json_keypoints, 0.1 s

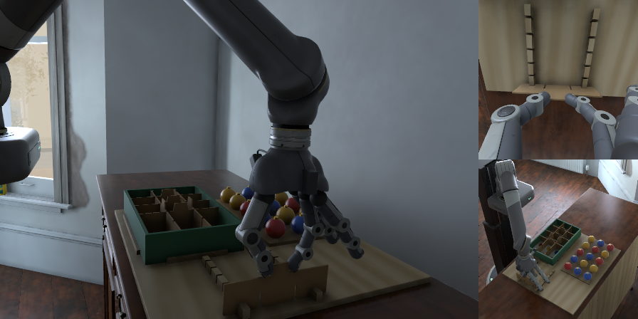R 535 -386 1036, 0 0 -100, 100 1 0, 26, tips 0 -27 176, 30 122 160, 0 22 178, -30 121 160. Base. Camera 261 -821 1277, 40 90 -17, 91 -40 5
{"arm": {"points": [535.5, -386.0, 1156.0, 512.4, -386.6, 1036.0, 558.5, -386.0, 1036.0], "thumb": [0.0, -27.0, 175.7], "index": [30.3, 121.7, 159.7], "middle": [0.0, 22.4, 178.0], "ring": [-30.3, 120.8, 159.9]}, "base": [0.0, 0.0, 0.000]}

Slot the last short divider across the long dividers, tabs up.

{"arm": {"points": [535.7, -386.1, 1160.9, 520.3, -386.6, 1040.9, 550.8, -386.2, 1040.9], "thumb": [0.0, -18.0, 172.7], "index": [30.3, 113.7, 165.7], "middle": [0.0, 10.1, 173.1], "ring": [-30.3, 112.9, 165.9]}, "base": [0.2, 0.0, 0.000]}
